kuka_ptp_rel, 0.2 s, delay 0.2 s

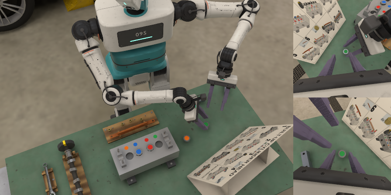R joints 53 -8 -73 73 -136 65 8, 455 234 45, 22 50 -84, 91 -41 0, 54. L joints 36 82 -44 130 -109 59 18, 429 282 139, 43 -25 -87, -51 -86 0, 54. Torso joints 391. Base. Camera 1039 -197 1342, -52 12 -84, 26 96 -2

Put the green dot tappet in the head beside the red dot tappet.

R: PTP_REL {A1 -0.09, A2 -0.22, A3 -0.10, A4 -0.48, A5 -0.06, A6 -0.30, A7 -0.12}
